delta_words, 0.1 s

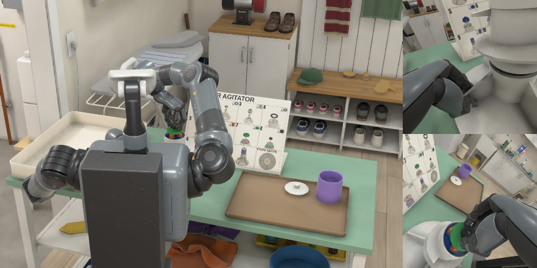R -94 903 1804, 1 100 0, 92 0 -38, 21, tips 17 28 123, 25 65 125, 6 66 125, -14 43 56. L -169 1122 1836, 43 88 -19, -41 1 -91, 0, tips 17 -39 122, 24 -54 124, 6 -55 124, -13 -55 120. Base. Camera 1161, 0 46 89, 100 -1 0

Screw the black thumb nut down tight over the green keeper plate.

R left 1 up 1 tipaway 0 close 15t503518495i499490497m500491496r500500500 L down 2 tipaway 0t507461476i498525486m500513493r500505498 B500500500
